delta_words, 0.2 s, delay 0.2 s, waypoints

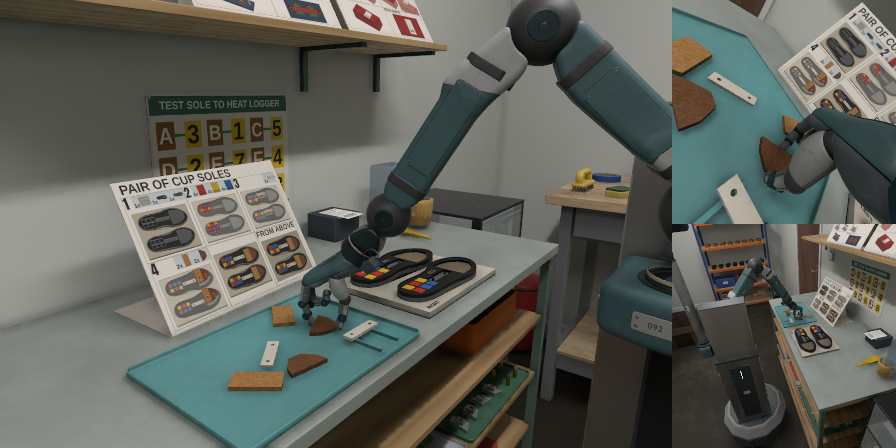R -24 404 841, 0 100 1, -95 0 32, 24, tips 15 19 124, 15 71 125, 7 44 67. Base. Camera 422, 0 25 97, 100 0 0

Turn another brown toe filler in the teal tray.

R left 12 down 1 near 28 tipaway 15 ccw 24 tipright 2 close 14t500506499i500495499m500500498 B500500500
